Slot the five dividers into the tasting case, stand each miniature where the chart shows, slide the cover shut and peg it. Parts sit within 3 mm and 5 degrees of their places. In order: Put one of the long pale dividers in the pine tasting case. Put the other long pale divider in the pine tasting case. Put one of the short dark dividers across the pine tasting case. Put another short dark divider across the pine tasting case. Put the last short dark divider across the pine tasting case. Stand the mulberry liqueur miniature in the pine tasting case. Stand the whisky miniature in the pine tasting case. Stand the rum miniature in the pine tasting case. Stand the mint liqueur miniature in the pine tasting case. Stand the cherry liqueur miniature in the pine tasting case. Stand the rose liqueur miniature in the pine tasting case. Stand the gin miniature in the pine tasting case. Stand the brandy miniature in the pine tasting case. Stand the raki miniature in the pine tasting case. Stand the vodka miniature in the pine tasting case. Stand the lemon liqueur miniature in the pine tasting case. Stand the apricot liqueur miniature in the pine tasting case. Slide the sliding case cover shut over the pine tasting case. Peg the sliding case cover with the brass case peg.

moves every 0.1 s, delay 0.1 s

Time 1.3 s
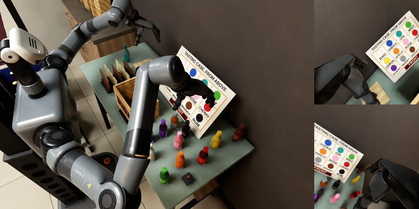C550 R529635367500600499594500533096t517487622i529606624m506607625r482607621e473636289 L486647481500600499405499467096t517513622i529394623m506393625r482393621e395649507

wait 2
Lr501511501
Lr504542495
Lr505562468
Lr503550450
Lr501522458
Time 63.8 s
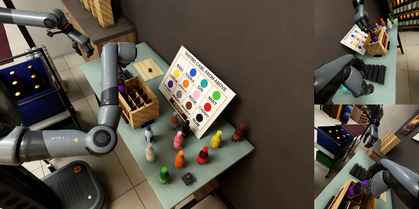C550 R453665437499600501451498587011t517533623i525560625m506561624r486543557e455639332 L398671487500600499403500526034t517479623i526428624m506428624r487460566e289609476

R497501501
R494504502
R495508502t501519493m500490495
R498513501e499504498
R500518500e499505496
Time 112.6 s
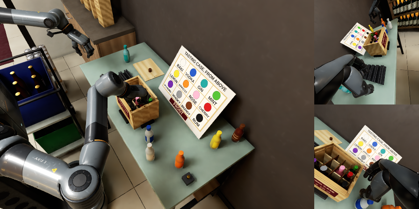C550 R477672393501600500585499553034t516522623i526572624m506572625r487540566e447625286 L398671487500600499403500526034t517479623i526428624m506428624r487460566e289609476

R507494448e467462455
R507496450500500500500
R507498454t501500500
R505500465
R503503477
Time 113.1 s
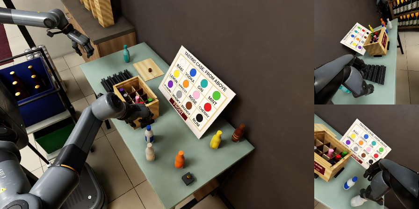C550 R481670367501600500585499553034t517522623i526572624m506572625r487540567e428605268 L398670486500600499403500526034t517479623i526428624m506428624r487460566e289609476

R503503489
R502502497
hold
hold
hold
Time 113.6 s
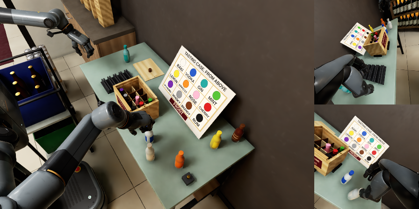C550 R481671362501600500585500553034t517522623i526572624m506572625r487540567e426603267 L398671487500600499403500526034t517479623i526428624m506428624r487460566e289609476

B506500500
B517500500
B530500500
B541500500
B550500500
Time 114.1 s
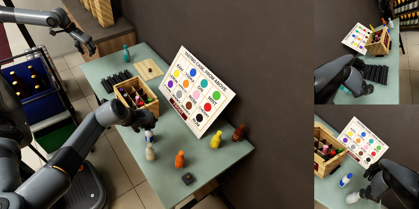C550 R488670367501600500585499553034t517522623i526572624m506572625r487540567e436603274 L404670491500600499403501526034t517479623i526428624m506428624r487460566e299609482

B556500499
R500500500 B561500499
B563500500
B563500500
B560500500
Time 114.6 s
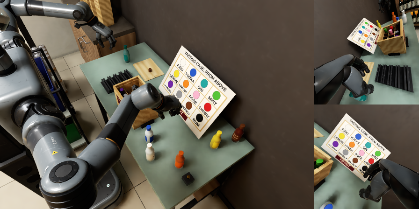C550 R516671385501600500585499553034t517522623i526572624m506572625r487540567e463603292 L432671510500600499403500526034t517479623i526428624m506428624r487460566e326609501

B555500500
B548500500
B538500500
B527500500
B515500500
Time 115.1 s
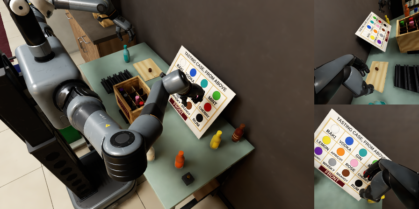C550 R538671400500600500585500553034t517522623i526572624m506572625r487540567e483603305 L455671525500600499403500526034t517479623i526428624m506428624r487460566e346609514

hold
hold
hold
hold
hold
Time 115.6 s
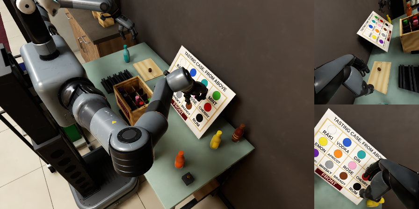C550 R539671401501600500585499553034t517522623i526572624m506572625r487540567e484603306 L456670525500600499403500526034t517479623i526428624m506428624r487460566e347609515

hold
hold
hold
L496503504500503500500
L494508510500506500500
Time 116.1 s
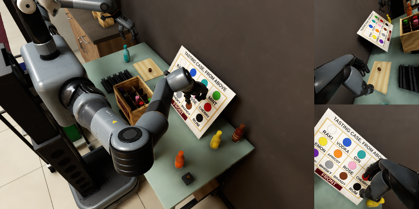C550 R539671401501600500585499553034t517522623i526572624m506572625r487540567e484603306 L456671526500600499404500526034t517479623i526428624m506428624r487460566e347609515

L492511514500510500500
L490512515500513501500
L489512516500515501500
L490512516500516500500
L490513515500516500500
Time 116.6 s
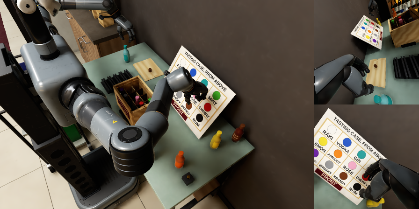C550 R539671401501600500585499553034t517522623i526572624m506572625r487540567e484603306 L451677534500600499412501547034t517479623i526428624m506428624r487460566e349619518

L490514515500516501500
L492515512500515501500
L494515509500513500500
L496514505501509500500
L498512502501506501500
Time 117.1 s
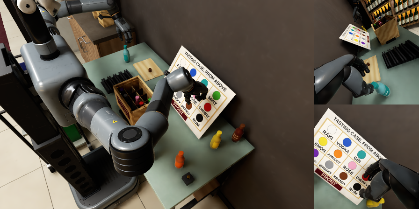C550 R539671401501600500585499553034t517522623i526572624m506572625r487540567e484603306 L447685540500600498428501570034t517479623i526428624m506428624r487460566e354629520

L499507500
L500502500500501500500
hold
hold
L500507499
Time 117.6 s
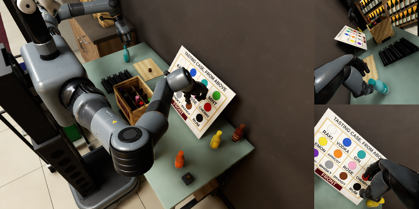C550 R539671401501600500585499553034t517522623i526572624m506572625r487540567e484603306 L446687541500600499431501573034t517479623i526428624m506428624r487460566e355631520

L500514499t500497500i500502500m500502500
L500516500t500495500i500504500m500504500
L500513500t500495500m500504500
L500507500t500496500i500504500m500504500
L500502500t500496500i500504500m500504500
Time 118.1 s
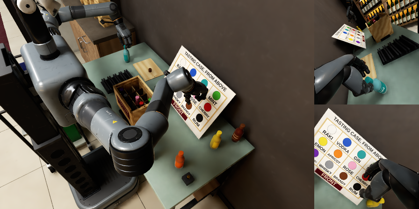C550 R539671401501600500585499553034t517522623i526572624m506572625r487540567e484603306 L446694540500600499431501572026t517474623i526431624m506432624r487460566e355634520

Li500504500m500504500
Lt500496500i500504500m500504500
Lt500496500i500504500m500504500
Lt500496500i500504500m500504500
Lt500501500i500504500m500499500
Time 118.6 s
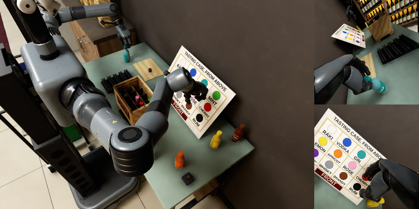C550 R539671401501600500585499553034t517522623i526572624m506572625r487540567e484603306 L447694540500600499431501572015t517470624i525438624m506437625r487460566e355634520

Li500504500m500499500
Li500504500
Li500505500
Lt501493498i500501499m500502499
Lt501488497i500502498m500504498r500500497
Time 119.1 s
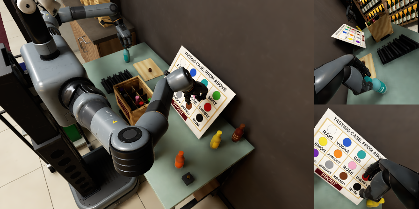C550 R539671401501600500585499553034t517522623i526572624m506572625r487540567e484603306 L447694540500600499431501572016t517472624i524442625m506437625r487460566e355634520

Lt501488497m500504498
Li500505499m500504499r500500497
Lt501489497i500506498m500505498r500500497
Lt501487497i499507498m500507498r500500497
Lr500500497
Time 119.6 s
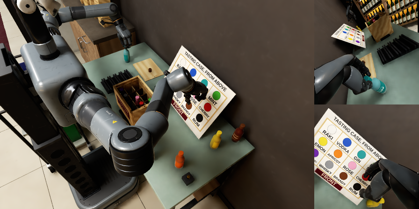C550 R539671401501600500585499553034t517522623i526572624m506572625r487540567e484603306 L447694540500600499431501572012t517468623i525441624m506438624r487460562e355634520

Lt501487496r500500497
hold
R501500498 L500498500r500499498
R509501491500498500500 L500488499
R518503482500496499500 L501475498
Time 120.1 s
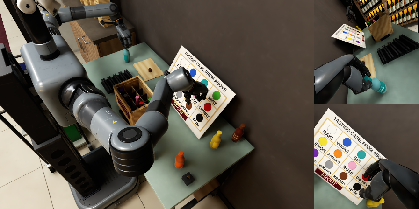C550 R540671401501600500585499553034t517522623i526572624m506572625r487540567e483602305 L446693540500600499431501572011t517468623i525441624m506438624r487459558e355633520

R527504471501492498500 L503461491t502485495i499508497m500508496r500499499e496480500
R534505464502488498500e490491497 L506454481500502500500t502486496i499507498m500508497e497477500
R541505464503486497500e494495498 L510455471500503500500t502484495i499508497m500509496r500499499
R546505468503485497500 L512462464499504500500t502482494i499509497r500499499
R549507476502486497500 L514469459499504499500m500510495
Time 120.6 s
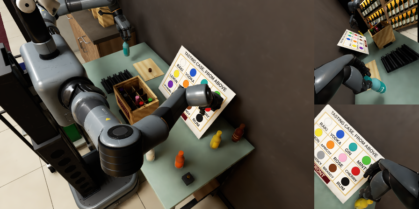C550 R558674384504600503572495569034t517522623i526572624m506572625r487540567e480599304 L449672531500600499434500575011t517467623i525442624m506438624r486458557e354624520

R553504487503485497500 L516473456499504499500m500510496
R553506496502485497500 L516478453499504500500e508497503
R553508503502485497500 L516481451499504500500e511498504
R549515504503486498500 L516483450499504500500
R542520504503487498500 L516485450499504499500
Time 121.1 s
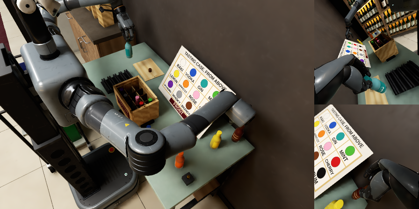C550 R586678380506599510550488586034t517522623i526572624m506572625r487540567e498619315 L457659505500600499440501580011t517467623i525442624m506438624r486457556e359623522

R526523502501491498500 L516486450499504499500
R510521500500496498500 L516485450499504499500
R502512498 L516485449499505499500
L515485448499505499500e537506505
L516485449499504500500e538501504
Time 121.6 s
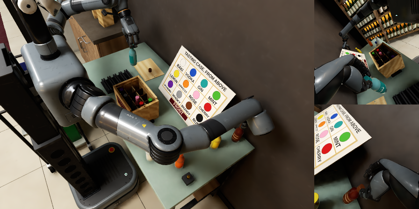C550 R596687381507599513539485591034t517522623i526572624m506572625r487540567e504628322 L466651477501600498447502585011t517467623i525442624m506438624r486457556e375628525

L516486450499504500500
L516487450499504499500
L516488449499504499500
L516491448499504499500
L516495449499504499500
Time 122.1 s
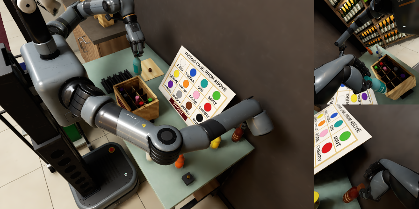C550 R596687381507599513540485591034t517522623i526572624m506572625r487540567e504628322 L474645449500600498453502588011t517467623i525442624m506438624r486457556e401628523

L516504452499504499500e539498488
L514514458499503499500e533502487
Re501498501 L508527473499502499500e518511491
L503535489499502499500
L500533499
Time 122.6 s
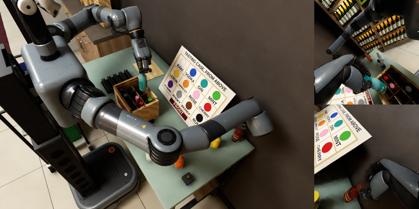C550 R596687381507599513540485591034t517522623i526572624m506572625r487540567e504627322 L480652428500600497459503591011t517467623i525442624m506438624r486457556e415631517

L499525501500500499500
L500513500
hold
hold
hold
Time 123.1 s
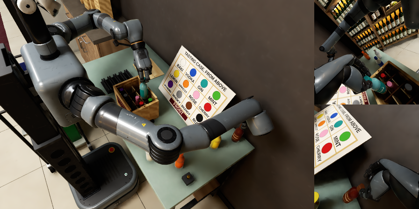C550 R596687381507599513540485591034t517522623i526572624m506572625r487540567e504627322 L480662428501600497459503591011t517467623i525442624m506438624r486457556e414634517

hold
hold
R501507501 L501501503
R501515502501500500500t500502500i500498500m500497500 L502504505
R500517503t500505500i500496500m500495500 L502505506
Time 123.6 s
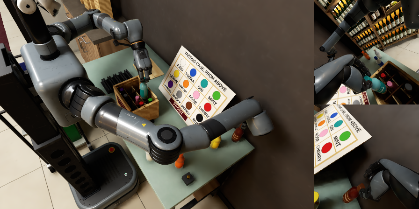C550 R596689381507599513540485591034t517522623i526572624m506572625r487540567e504629323 L481662428501600497459503591011t517467623i525442624m506438624r486457556e413635517

R500514501i500496500m500495500 L502506506
R500508500t500504500i500496500m500495500 L501508505
Rt500504500i500496500m500495500 L500511502
Ri500496500m500495500 L500514500
Rt500504500i500496500m500495500 L500518500
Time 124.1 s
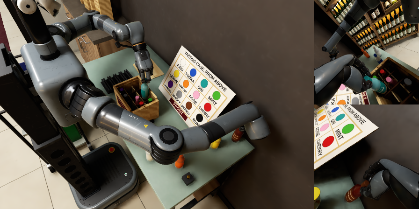C550 R596694382507599514540485590020t517528623i525565625m506564625r487540567e505631324 L482667431501600497459503591011t517467623i525442624m506438624r486457556e412638518

Rt500504500i500495500m500495500 L500526500
Rt500499500i500495500m500499500 L499534500
Ri500495500 L499536500501500500500
Ri500495500m500500499 L500534500502500500500
Ri500495500 L500525499502501500500
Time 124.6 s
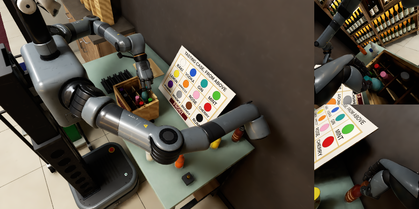C550 R596694382507599514540485590016t517528624i525559625m506562625r487540567e505631324 L482684431501600498459502591011t517467623i525442624m506438624r486457556e410645516

Rt500506499i500499499m500497499 L499517499502501500500
Rt501511497i500498498m500495498r500500498 L500512500
R499500500t501512497i500498498r500500497 L500509500
Rt501512497i500495498m500494498r500500497 L499505500
Rt501513496i500494498m500493497r500500497
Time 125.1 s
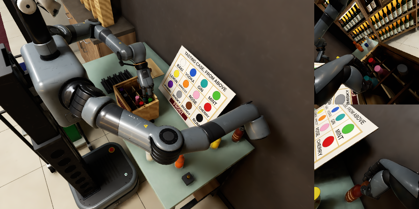C550 R596694382507599514540485590012t517530623i524558624m506561624r487540564e505631324 L482691430501600500460501592010t517468623i524442624m506439624r486457556e409648516

Rt501513496r500500497
Rm500492497r500500497
Rr500500497
Rr500500497
Lt501491498i500504499m500505498
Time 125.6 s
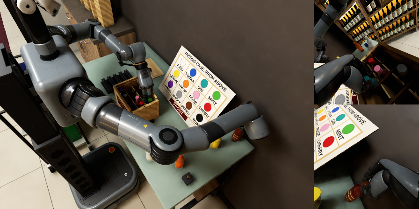C550 R596694382507599514540485590011t517531623i524557624m506560624r487540559e505631324 L482691430501600500460501592010t517468623i524442624m506439624r486457556e409648516

Lt500499500i500501500m500501500
Rr500501499 L500502501t500501500i500499500m500499500
Lt500501500i500498500m500498500
R500494498 L500495500t500501500i500497500m500497500
R500486496r500501499 L499484500t500501500
R499481486 L498474503500499500500t500504499i501495500m500496500r500500501e500485505
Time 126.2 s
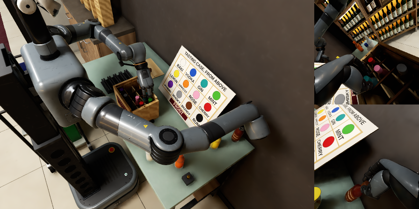C550 R596693381507599514540485590011t517531623i524557624m506560624r487541558e504630323 L482690431500600500460500592016t517471624i525439624m506436624r486457556e410647516

R497481471 L497470509500498500500t500508499i501489500m500492500r500501505e496482507
R496485459t501515496i499493498m500491496r500501499 L493473521500496500500t500507500r500503506
R496490454t501517495i499492498m500490496 L489479536500491500500m500496500r500502507
R496496460t501519494i499491497m500489495 L487485546500487501500r500501505
R497501473 L485489550499486501500r500500504
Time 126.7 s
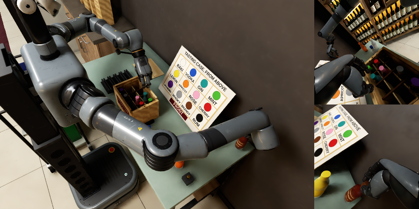C550 R595685362507599514540484590011t517531623i524556624m506560624r486543556e499625316 L479677443501600500451500587033t516478623i526428624m506428624r487460564e397638522

R498504485i499492497 L485492551499486500500
L485493551500485500500
L485494551500485501500
R500499500 L485495551500486501500
L485496551500486501500
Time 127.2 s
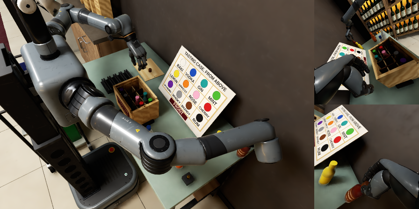C550 R594687357507599514540485590011t517531623i524556624m506560624r486543556e499625315 L471673470500600499428501570034t516479624i526428624m506428624r487460566e371627524

L485496551501485500500e464472491
L485496551501485500500e467470489
L484496551500485501500e471471487
L484496552500485501500
L485496551500486500500
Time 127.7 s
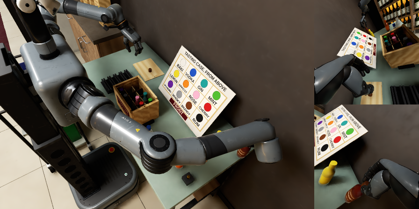C550 R594687357507599514540485590011t517531623i524556624m506560624r486543556e499626315 L463671499500600499412500547034t516479624i526428624m506428624r487460566e353612518

L485497550500486500500
L485499548500487500500
L488501540501491500500
L491504529501495501500
L495504516
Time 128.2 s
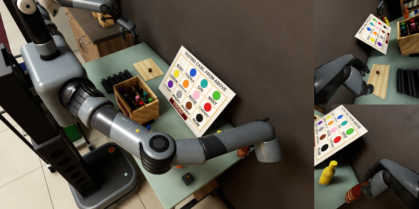C550 R594687357507599514540485590011t517531623i524556624m506560624r486543556e499625315 L457670523500600499404501527034t516479624i526428624m506428624r487460566e348606514

L498503506
hold
hold
hold
B496500496
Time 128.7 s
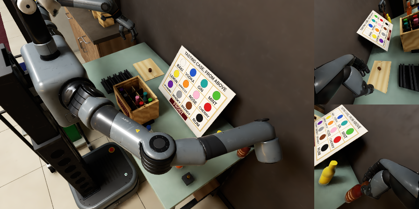C550 R594687357507599514540485590011t517531623i524556624m506560624r486543556e499625315 L456671526499600499403500526034t516479624i526428624m506428624r487460566e348606514

B485500484
B470501468
R496496494t503520493i499493497 L497496496 B457502454
B449503446
R496496495 B446503446
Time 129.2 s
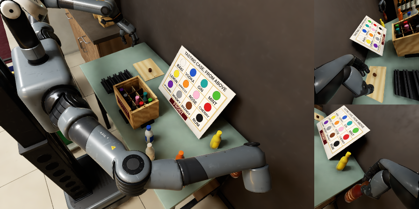C550 R572687322508599513551485585010t517531623i524556624m506560624r486543556e472625293 L458671508499600499408500538034t516479624i526428624m506428624r487460566e349606510

B450502452
B461501463
R502500505 B475501476
R504502505 L503503503
L503503502
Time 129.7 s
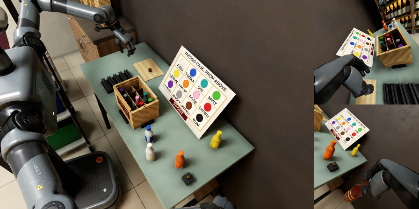C550 R545686290511599512561484577010t518531623i524556624m506560624r486543556e443625275 L455671490500600500413500550034t516479624i526428624m506428624r487460566e348606506

hold
L500501502
hold
Rt501519494m500489494
hold
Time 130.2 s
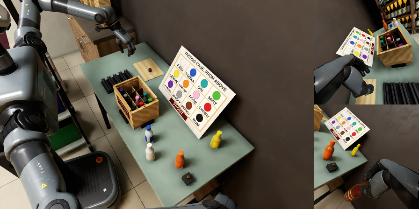C550 R547686292510599512561485578010t518531623i524556624m506560624r486543556e444625276 L455671491499600499413500549034t516479624i526428624m506428624r487460566e348606506

R501500501
hold
hold
R497486501
R496473505500498500500
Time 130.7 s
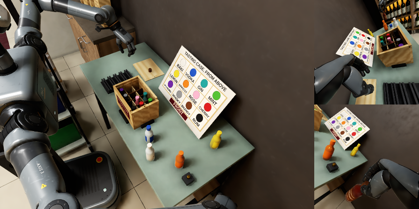C550 R547685293510599512561485578010t517531623i524556624m506560624r486543556e444624275 L455671491499600499413500549034t516479624i526428624m506428624r487460566e348606506

R490463514500495500500
R484460524500493500500
R478464532500491500500
R473471538500489500500
R471478542501488500500
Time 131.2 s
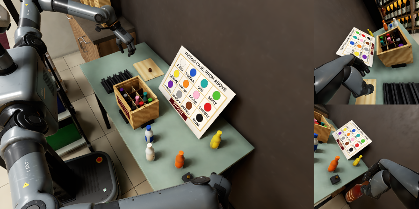C550 R537666307508599513549485586010t517531623i524556624m506560624r486543556e437614272 L455671491499600499413500549034t516479624i526428624m506428624r487460566e348606506

R470483543501487500500
R470488544500487500500
R469491546500488500500
R469492546501488501500
R469492545501488501500
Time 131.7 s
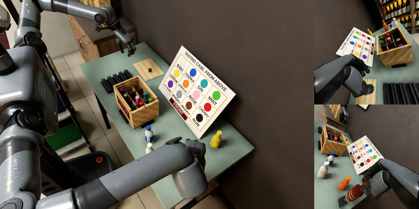C550 R521660331505599514528485595010t517531623i524556624m506560624r486543556e432608271 L455671491499600499413500549034t516479624i526428624m506428624r487460566e348606506

R469493545501488500500
R469493545501488500500
R469493545501488500500e507502503
R469493546500488500500e510504504
R469493546500488500500e514508506
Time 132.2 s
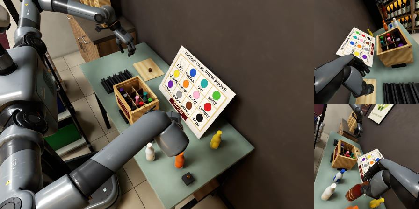C550 R504657357502599515506484599010t517531623i524556624m506560624r486543556e435608272 L455671491499600500413500549034t516479624i526428624m506428624r487460566e348606506

R469493545501488501500
R469493545501488501500
R469493545500488500500
R469493545500488500500
R469493545501488500500
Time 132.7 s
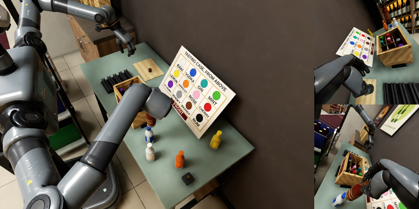C550 R487653382498599515483485597010t517531623i524556624m506560624r486543556e447617278 L455671491499600500413500549034t516479624i526428624m506428624r487460566e348606506

R469493545501488500500e527513524
R469494546501488500500e528511529
R468496546501488500500e529510535
R469499545501489500500e526509536
R471503542501490500500
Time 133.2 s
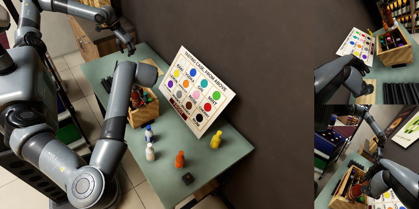C550 R471651408494599515461484591010t517531623i524556624m506560624r486543556e463623295 L455671491499600499413500549034t516479624i526428624m506428624r487460566e348606506

R475508537501491500500
R483519524501494500500
R493527511501497500500
R498528502
R500523499
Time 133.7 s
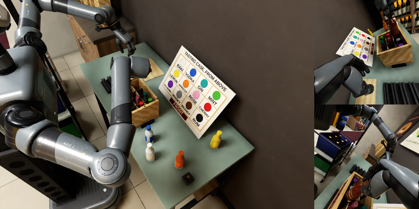C550 R463662419492599515452483586010t517531623i524556624m506559624r486543556e468630306 L455671491499600499413500549034t516479624i526428624m506428624r487460566e348606506

R500513499500500500500
hold
Rt501520493i500494498m500490496
hold
R500499498
